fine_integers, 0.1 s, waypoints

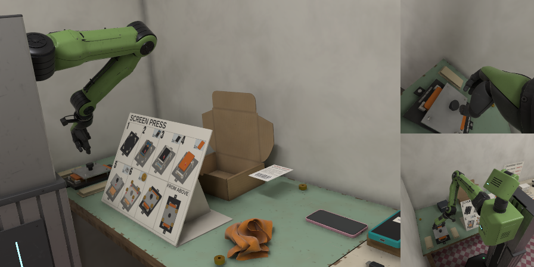R 364 -334 119, 6 -16 -98, 100 7 5, 34, tips 14 22 124, 24 71 125, 6 71 125, -10 40 66. Base. Camera -1120 67 528, 82 -50 -26, -54 -83 -10
36406,-33408,11884,20366,21782,-1125,3391,1441,2215,12388,2358,7104,12526,588,7109,12494,-990,4019,6564,0,0,0

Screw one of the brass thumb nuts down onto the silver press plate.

36406,-33408,12684,20366,21784,-1112,3472,1453,2203,12390,2454,7156,12525,591,7116,12490,-992,4018,6574,0,0,-8
